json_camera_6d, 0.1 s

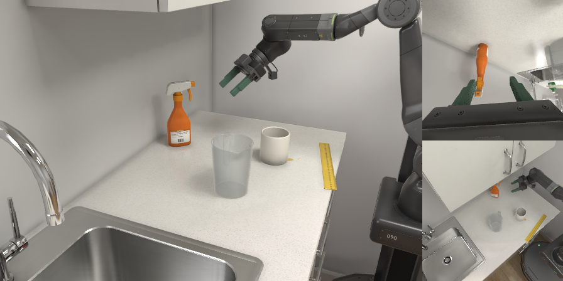R 58 -175 1238, -72 69 2, 42 46 -78, 70. Camera 558, 0 -91 -42
{"arm": {"position": [0.058, -0.175, 1.238], "rotation": [0.549, 0.555, 0.625, 0.419, 0.464, -0.780], "gripper": 0.070}}

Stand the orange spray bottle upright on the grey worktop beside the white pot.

{"arm": {"position": [0.018, -0.196, 1.233], "rotation": [0.557, 0.628, 0.543, 0.347, 0.417, -0.840], "gripper": 0.067}}
